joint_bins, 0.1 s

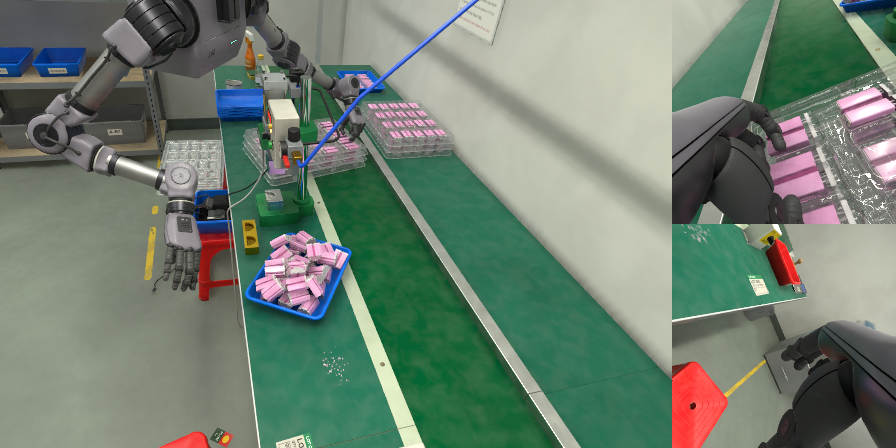R joints -47 26 122 -35 -71 63, 189 -480 172, -19 -40 -89, 77 -62 12, 96, tips 15 -12 123, 26 105 124, 5 106 125, -16 106 122, -40 102 103. L joints 3 47 37 -82 72 87, 337 537 86, -18 -19 -97, -79 61 3, 28, tips 16 -17 108, 24 -76 109, 5 -43 74, -11 -40 66, -27 -38 60. Torso joints 572. Base. Camera 694 -1087 912, -17 77 -61, 96 28 8

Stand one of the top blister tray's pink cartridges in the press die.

128 128 128 128 128 128 255 128 128 128 128 128 128 128 128 128 128 128 128 128 128 128 128 128 128 128 128 128 76 128 128 128 128 128 128 128 128 128 128 128 128 128 128 128 128 128 128 128
